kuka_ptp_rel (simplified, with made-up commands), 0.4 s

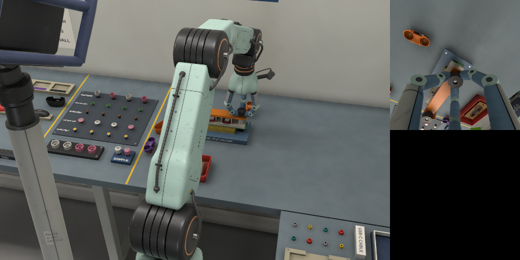R joints 28 33 78 6 61 168, 495 -267 99, 0 0 -100, -95 31 1, 23, tips 0 -19 145, 18 9 145, -17 9 145. Torso joints 192. Base. Camera -628 -8 1002, 76 -7 -65, -12 -99 -2

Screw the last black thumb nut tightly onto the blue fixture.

PTP_REL {A1 -0.03, A2 -0.01, A3 -0.06, A4 -0.11, A5 0.11, A6 -19.21}
GRIP(35.0)
SET_thumb({thumb_x 0.0, thumb_y -17.9, thumb_z 5.8})
SET_index({index_x 21.7, index_y 10.2, index_z 8.9})
SET_middle({middle_x -21.9, middle_y 12.5, middle_z 8.8})
